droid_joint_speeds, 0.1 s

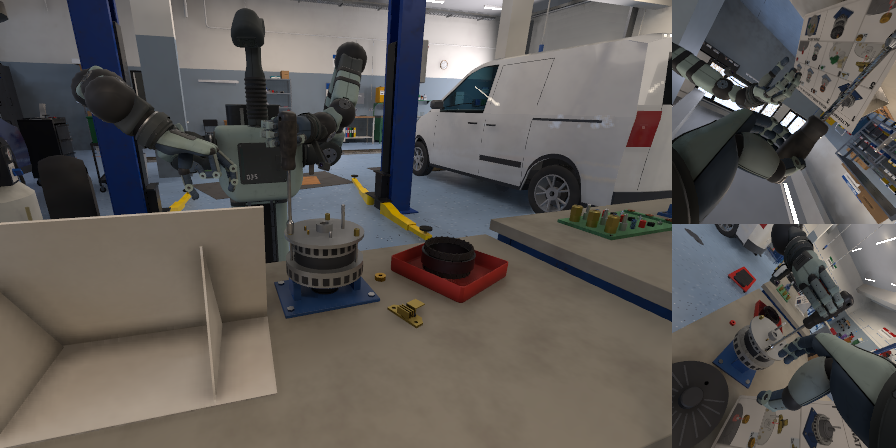R joints 135 35 43 77 8 -62 -83, 551 -140 242, 3 21 -98, 11 97 22, 53, tips 13 7 104, 20 72 105, 6 72 106, -8 34 55. L joints 156 9 19 117 -34 35 -128, 565 -4 328, 100 -10 1, 10 100 -1, 25, tips 13 -19 104, 19 -55 105, 4 -56 105, -10 -57 102. Torso joints 621. Base. Camera 1192 -116 384, -90 30 -33, 31 95 1

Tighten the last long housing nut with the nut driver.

[0.01, 0.00, 0.00, 0.01, 0.00, 0.00, 0.00, 0.34, 0.000, 0.000, 0.000, 0.000, 0.000, 0.000, 0.000, 0.000, 0.000, 0.000, 0.000, 0.000, 0.04, 0.01, -0.01, -0.10, 0.01, -0.21, 0.08, 0.88, 0.000, 0.000, 0.000, 0.000, 0.000, 0.000, 0.000, 0.000, 0.000, 0.000, 0.000, 0.000, 0.000, 0.000, 0.000, 0.00]
